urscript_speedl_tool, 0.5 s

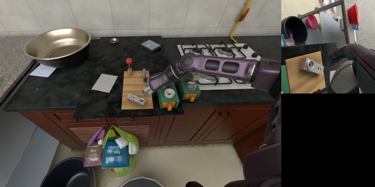R 51 433 383, -27 87 41, -85 -1 -53, 63, tips 13 1 105, 20 77 106, 5 77 106, -8 33 55, -18 33 50. Base. Head -11 50. Camera 541, 0 77 64, 100 0 0

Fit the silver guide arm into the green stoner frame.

speedl(in_tool([-0.023, 0.064, 0.037, -0.31, 0.00, -0.58]), a=5)
rq_move(55)
set_thumb([0.000, 0.000, 0.000])
set_index([0.000, 0.000, 0.000])
set_middle([0.000, 0.000, 0.000])
set_ring([0.000, 0.000, 0.000])
set_little([0.000, 0.000, 0.000])
set_base([0.000, 0.000, 0.000])
set_head([0.00, 0.00])
